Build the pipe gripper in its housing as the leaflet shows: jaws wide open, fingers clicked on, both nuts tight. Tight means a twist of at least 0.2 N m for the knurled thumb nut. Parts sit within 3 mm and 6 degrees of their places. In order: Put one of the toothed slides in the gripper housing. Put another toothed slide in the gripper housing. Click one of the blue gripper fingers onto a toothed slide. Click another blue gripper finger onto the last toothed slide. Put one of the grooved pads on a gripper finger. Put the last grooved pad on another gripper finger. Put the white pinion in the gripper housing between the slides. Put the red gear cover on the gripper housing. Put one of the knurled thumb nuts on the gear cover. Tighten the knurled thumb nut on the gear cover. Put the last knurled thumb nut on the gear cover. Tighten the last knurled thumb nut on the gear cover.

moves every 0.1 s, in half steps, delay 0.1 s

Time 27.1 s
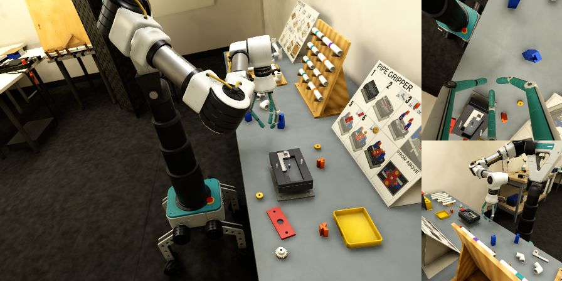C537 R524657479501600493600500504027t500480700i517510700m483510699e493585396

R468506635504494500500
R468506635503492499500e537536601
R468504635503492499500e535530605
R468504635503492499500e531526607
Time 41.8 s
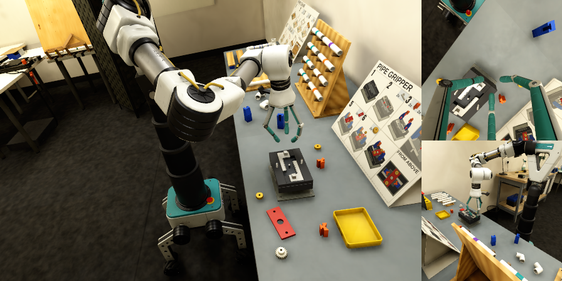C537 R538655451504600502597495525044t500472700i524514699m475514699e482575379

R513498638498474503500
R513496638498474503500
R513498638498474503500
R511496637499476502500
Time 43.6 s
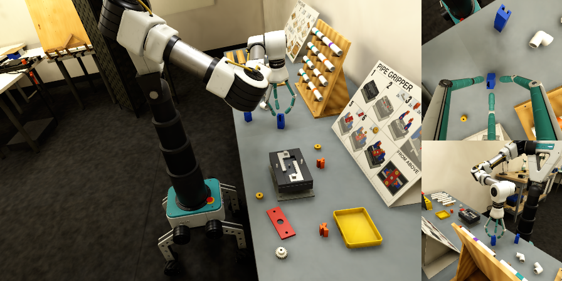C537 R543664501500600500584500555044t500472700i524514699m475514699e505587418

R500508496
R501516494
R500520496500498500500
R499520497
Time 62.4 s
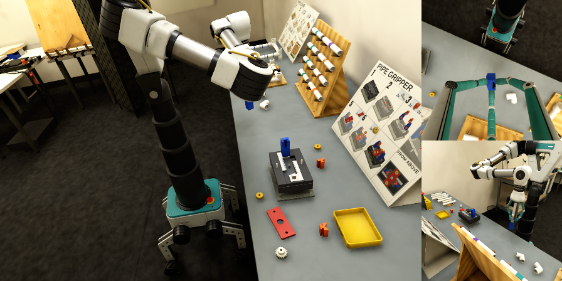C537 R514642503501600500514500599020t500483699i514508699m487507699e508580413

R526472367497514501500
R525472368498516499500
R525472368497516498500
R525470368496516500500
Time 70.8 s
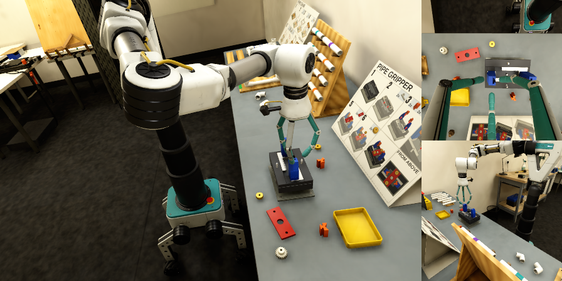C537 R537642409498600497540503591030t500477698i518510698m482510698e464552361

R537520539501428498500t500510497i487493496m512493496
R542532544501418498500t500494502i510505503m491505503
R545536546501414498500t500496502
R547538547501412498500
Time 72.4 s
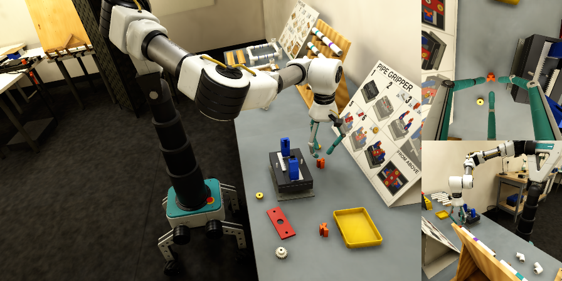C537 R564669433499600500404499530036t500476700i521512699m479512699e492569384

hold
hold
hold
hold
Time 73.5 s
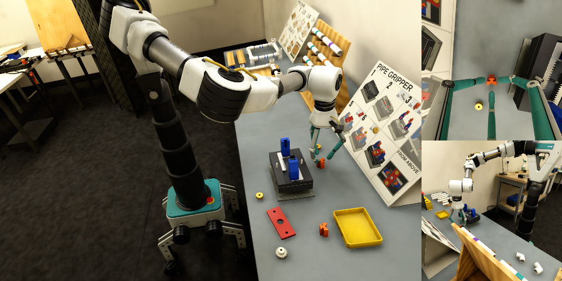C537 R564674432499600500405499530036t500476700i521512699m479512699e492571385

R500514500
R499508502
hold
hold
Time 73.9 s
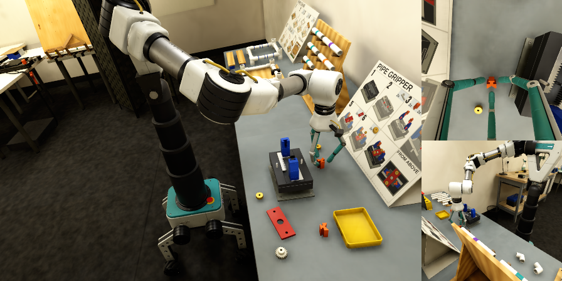C537 R564676432500600500405499530036t500476700i521512699m479512699e492572385

Rt500503500i498499501m501499501
Rt500505500i496498501m503498501
Rt500505500i496498500m504498500
Rt500505500i494497500m505497500
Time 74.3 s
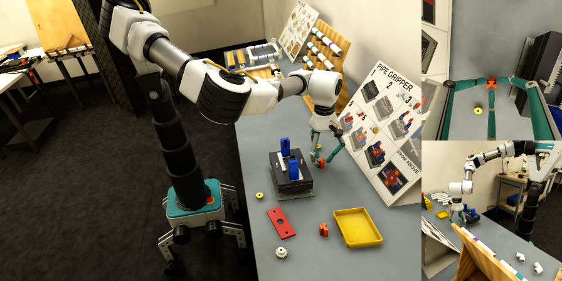C537 R564676432500600500405500530027t500481700i518510700m482510700e492572385

Rt500505500i494497500m505497500
Rt500505500i495497500m505498500
Rt500505500i495497500m505497500
Rt500501500i499499500m505497500
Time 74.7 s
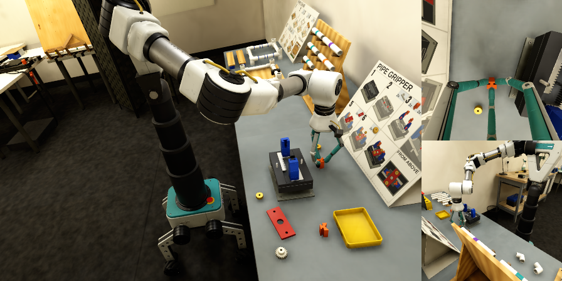C537 R564676432500600500405500530017t500485700i513508700m488507700e492572385

Ri499499499m505497500
Rm505497500
Rm501499499
Rt500506498i493496498m505497498
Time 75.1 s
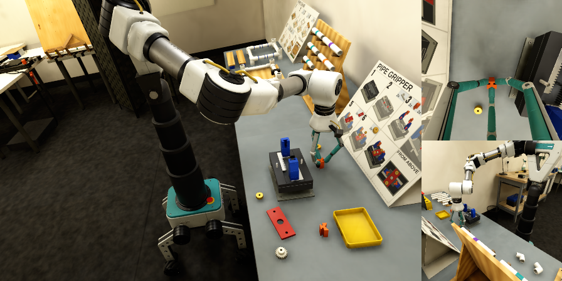C537 R564676432500600500405500530014t500485700i513507700m491505700e492572385

Rt500510497i487493496m510495496
Rt500510497m510494496
Rm510494496
Ri489492496
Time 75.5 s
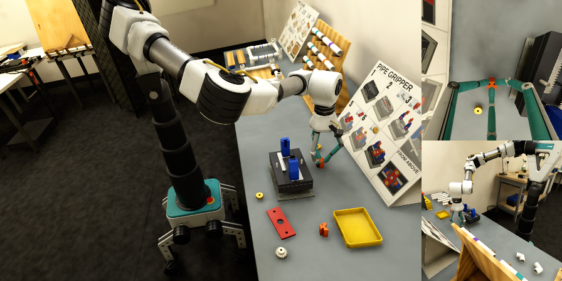C537 R564676432500600500405500530012t500487699i511508700m492504699e492572385

hold
hold
R499484502
R497468501
R494438499
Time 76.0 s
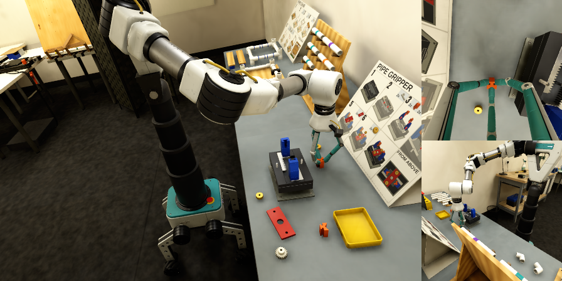C537 R564675432500600500405500530012t500487699i511507700m492504699e492571385

R485414494500502500500
R473394484500506500500
R456386472500508500500
R439390459500512500500
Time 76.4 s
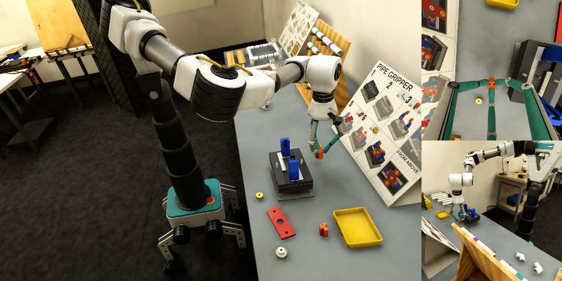C537 R561659430500600500405500532011t500487699i511507700m492504699e487564378

R425398450499514502500
R415406444499516502500
R413412443499516502500
R416420445500516500500
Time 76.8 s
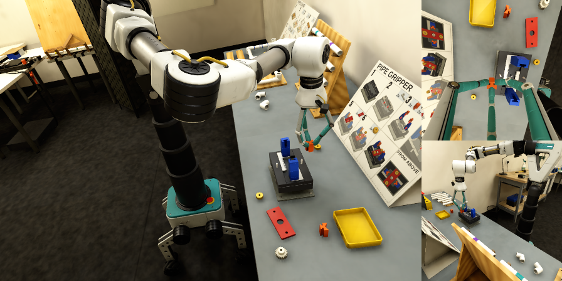C537 R548643420501600500408501540011t500487699i511507700m492504699e474555367

R425432450502514501500
R437458458501512503500i490491495m511495495
R448488466501510503500
R466514479
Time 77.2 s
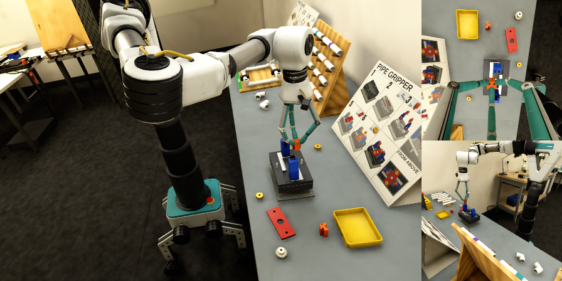C537 R537635412501600500412500547011t500487699i512507700m493504699e462548360

R480524490499504502500m509495496
R492520498
R497512501
hold
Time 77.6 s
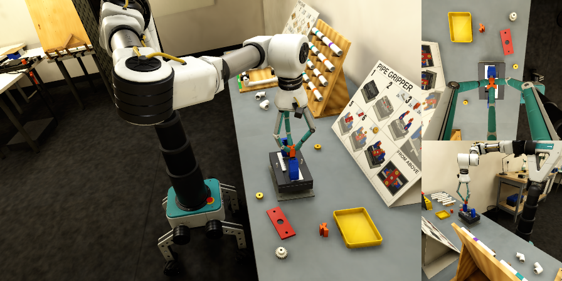C537 R535639411500600500413500549011t500487699i512506700m493505699e460548360

Ri489493496m509495497
hold
hold
hold
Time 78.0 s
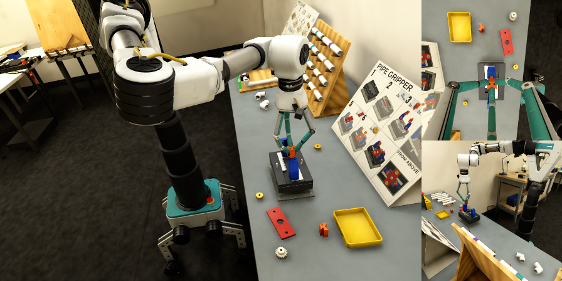C537 R535639411500600500413500549011t500487699i512507700m493505699e461548360

R498498503498502499500
R498500503496502500500
R498502503493504500500
R500502504491504499500
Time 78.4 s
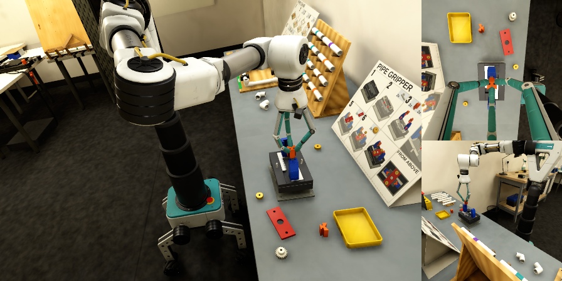C537 R535639411500600498413501550011t500487699i512507700m493505699e461549360

R500504504
R498508503
R497508501
R497508501i489493496m509494496
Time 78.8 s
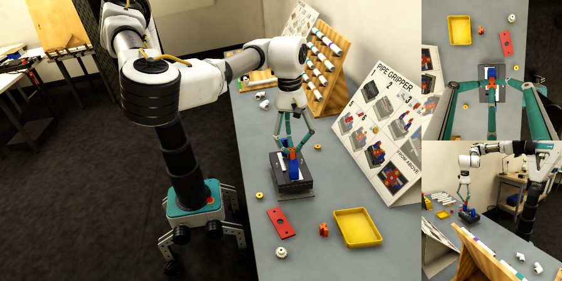C537 R535641411500600496414502551011t500487699i512507700m493505699e462550361

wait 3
R498498503
hold
hold
R499502502e498494499
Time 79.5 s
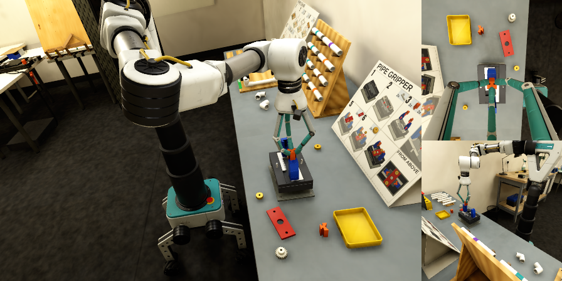C537 R535642411500600496414502551011t500487699i512507700m492504699e463550361

R498506499502498501500e500496500
R498514499e498498499
R498518499504496500500e498498499
R497518498e494502499
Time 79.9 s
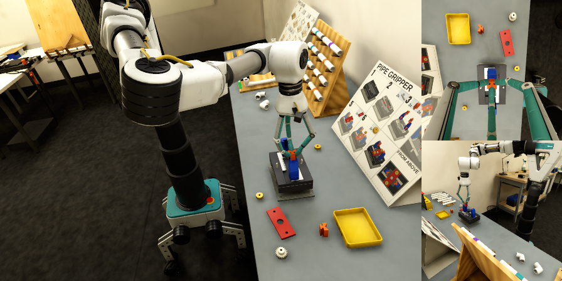C537 R535644410499600497413501550011t500487699i512507700m492504699e463550361

R497514498e492502498
Re494502499
Rt500506498i492494497m507495497
R499500502t500502499i497498499m502498499
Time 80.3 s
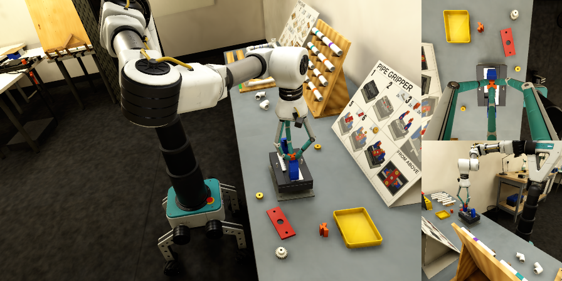C537 R535646410500600498413501549011t500487699i512507700m492504699e462550361

Rt500499500i501500500m499500500
Rt500499500i501501500m499501500
Rt500498500i502501500m499501500
Rt500498500i502501500m498501500
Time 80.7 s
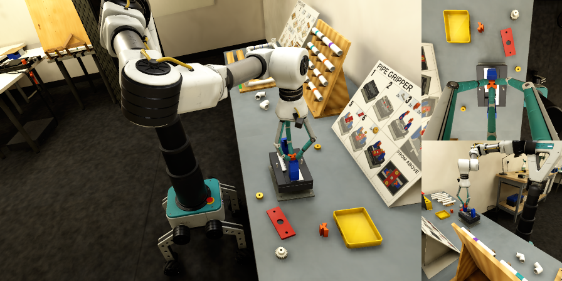C537 R535646410500600498413501549016t500484700i514508700m491506699e462550361

Rt500494500i505503500m494504500
Rm491505500
Rm493504500
hold
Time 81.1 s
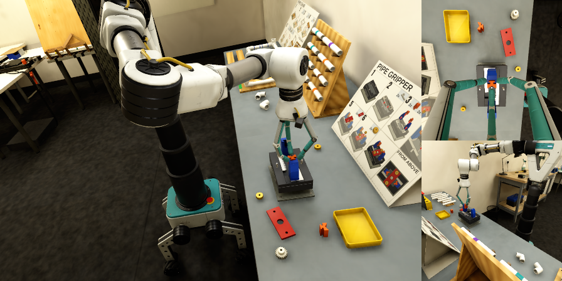C537 R535646410500600498413501549030t500479700i518511700m482510699e462550361

hold
hold
R497484501
R498472499500502500500t500498500i502501500m498501500
R502462489502514501500t500497500i503501500m497502500
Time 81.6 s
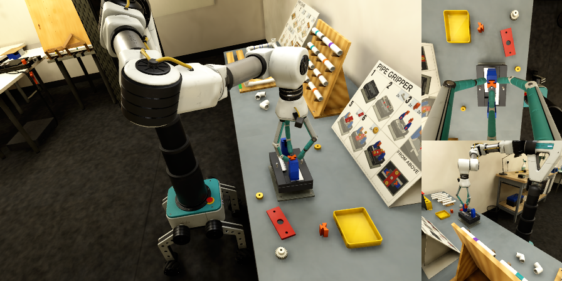C537 R535645410500600498413501549031t500478700i519511700m482511699e462550360

R504462477502528501500
R508480463500544500500
R510504452500556500500
R513526440500570500500
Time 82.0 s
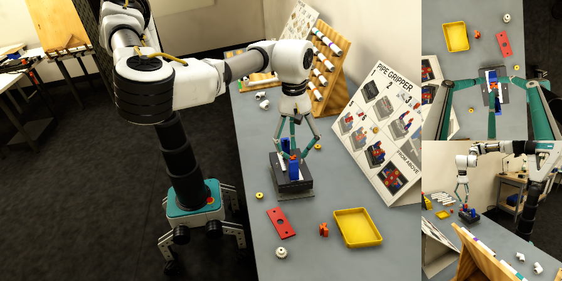C537 R536641404499600499426500567036t500476700i521512700m479512700e460548360

R517538429501580498500
R518542422501588498500
R517546421501590498500
R517544421501590498500
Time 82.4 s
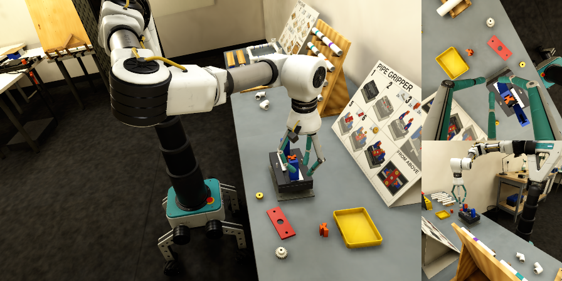C537 R539648392499600500466500594036t500476700i521512700m479512700e458548359

R517546421498590499500
R519544421498590499500
R518546422498590499500e513510505
R515544428499584497500
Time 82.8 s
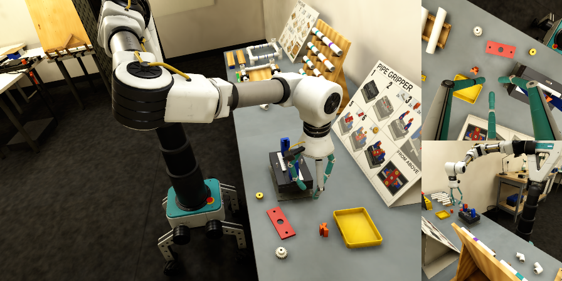C537 R543658377499600501525500597036t500476700i521512700m479512700e459550360

R514544434499576497500
R510552448498560499500
R507560465498544499500
R502556480498526499500
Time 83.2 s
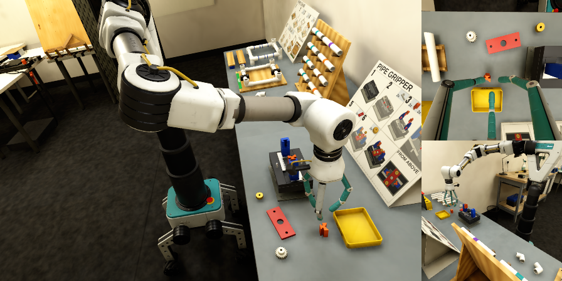C537 R545666368499600501554500584036t500476700i521512700m479512700e462553361

R501544491
R497526498
hold
R498502503
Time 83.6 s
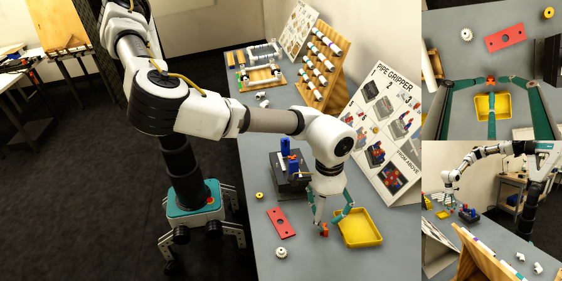C537 R546672367500600500559500581036t500476700i521512700m479512700e463556362

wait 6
R499496502
hold
R499494502
hold
hold
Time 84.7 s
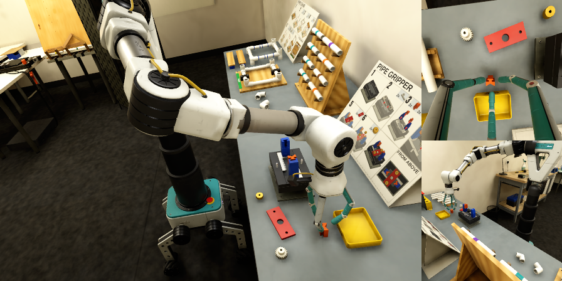C537 R546672367500600500558500581036t500476700i521512700m479512700e463556362

hold
R498500499
R498506496
R498514496
R497518498
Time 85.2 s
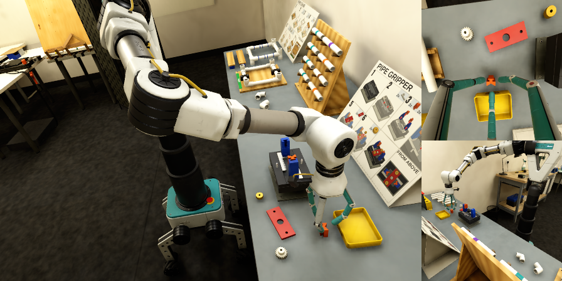C537 R546673366500600500558500581036t500476700i521512700m479512700e464557362

R498518499500502500500
R497512501
R499506502
hold
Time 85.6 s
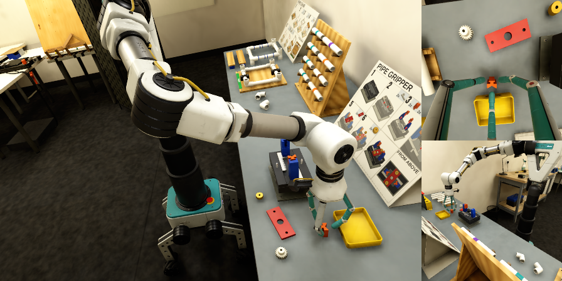C537 R546676366500600500559500581036t500476700i521512700m479512700e465558363

hold
Rt500503500i496498500m502498500
Rt500505500i495497500m504497500
Rt500505500i495497500
Rt500505500i495497500m504498500
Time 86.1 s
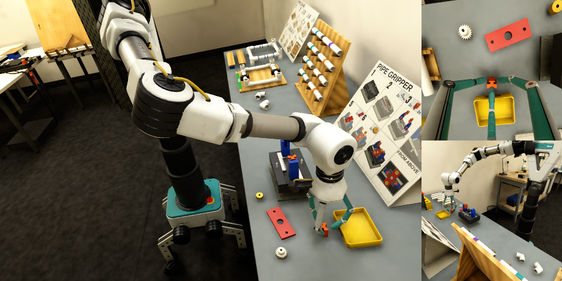C537 R546676366500600500559500581027t500480700i517509700m482510699e465558363

Rt500505500i495497500m504498500
Rt500505500i495497500m504498500
Rt500505500i494497500m504498500
Rt500501500i499499499m504498500
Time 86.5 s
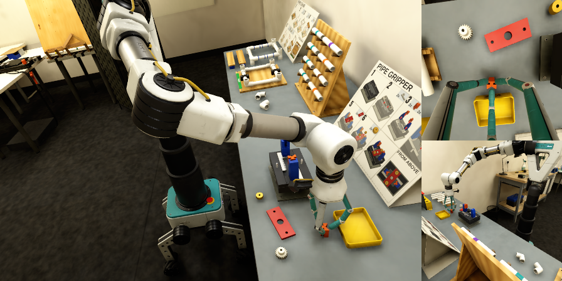C537 R546676366500600500559500581017t500485700i512507701m487508699e465558363

Rm504498500
Rt500499499m504498500
Rm504498500
Rm504497500
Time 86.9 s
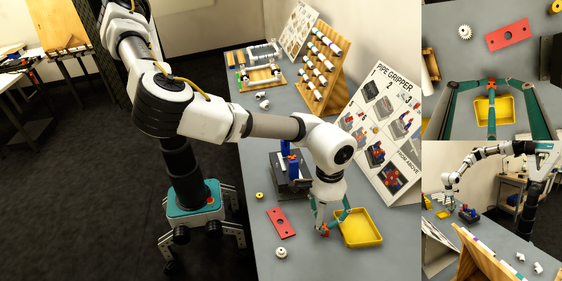C537 R546676366500600500559500581015t500484700i513507700m491506700e465558363

Ri499500500m501500500
Rt500505499i493497498m505497498
Rt500509497i488494495m510495495
Rm510494495
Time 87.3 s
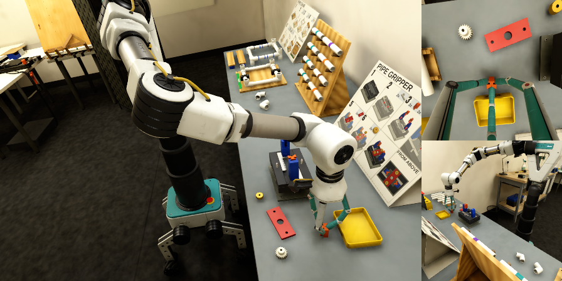C537 R546676366500600500559500581012t500485699i512507699m492504699e465558363

hold
Ri490494496
hold
hold
R496484502
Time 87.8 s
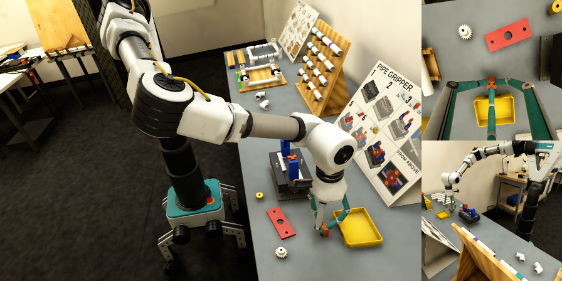C537 R546676366500600500559500581012t500486699i511507699m492504699e465558363

R496468502
R498436503
R498410508500504500500
R494392522500512500500
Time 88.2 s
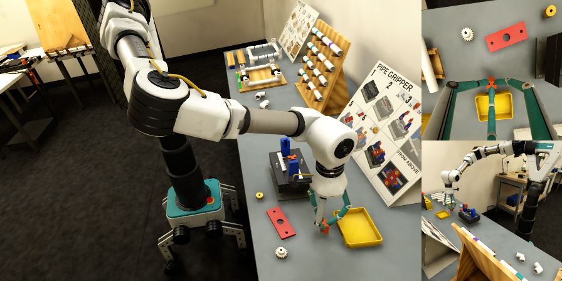C537 R546668366500600500559500580012t500486699i511507699m492504699e462554361

R491386539500524500500
R485398563500538500500m510496496
R483414583500552500500
R481432603501564503500
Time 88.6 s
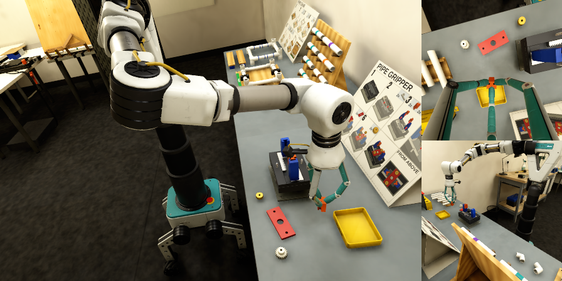C537 R544650377501600500577500564012t500486698i512507699m493505699e457548359

R480440616502572501500
R477444624502578501500
R475444627500580500500e512494503
R475444627500582500500i491493496
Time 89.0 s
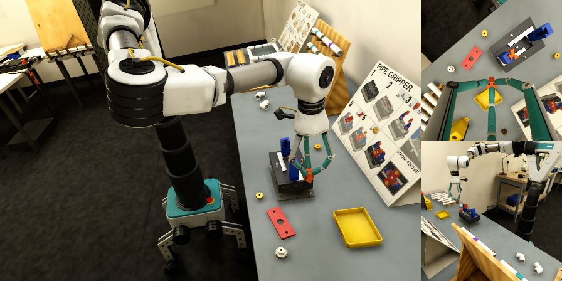C537 R541642395501600500595499530012t500486698i512507699m493505699e458548359

R477444628502582501500
R476446626502580501500
R476448621502578501500
R478458608502570501500
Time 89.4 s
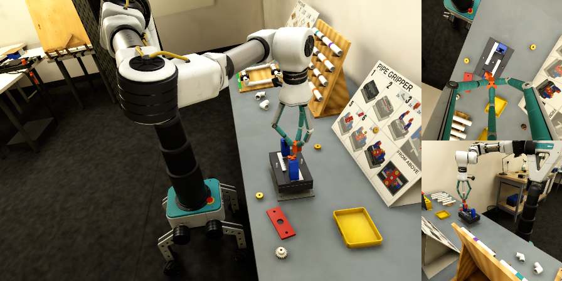C537 R537633416501600500599499484012t500486698i512506699m493505699e464549361

R481476594500560500500
R486508571499546502500
R490536552502534501500i489494497
R492548533502520501500
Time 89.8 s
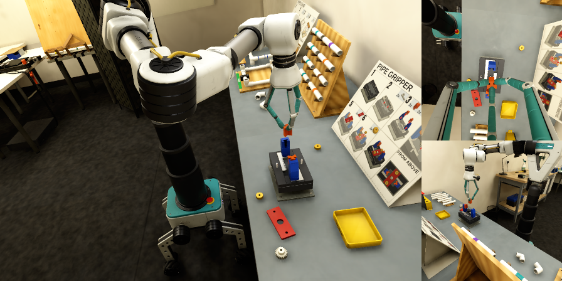C537 R535632429500600499590500455012t500486698i512506699m493505699e470553365

R495542516
R496526507
R498514503
hold
